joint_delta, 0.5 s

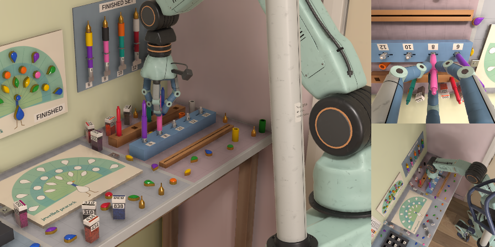R joints -10 26 92 -1 53 -66, 499 91 103, -1 1 -100, 23 97 0, 8, tips 0 -11 145, 10 6 146, -11 6 145. Torso joints 209. Camera -739 886 733, 74 -53 -41, -57 -82 2

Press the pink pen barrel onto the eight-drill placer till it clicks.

R499491496500513500508t500495500i504502500m496502500
